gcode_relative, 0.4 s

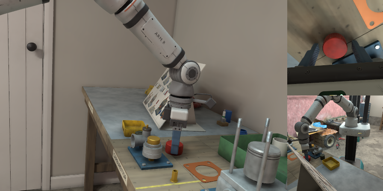R 690 -234 25, -1 0 -100, -79 -61 0, 72. Camera 123 -641 307, 70 69 -20, 71 -69 10

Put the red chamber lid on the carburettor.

G91 G1 X0.0 Y0.1 Z-3.6
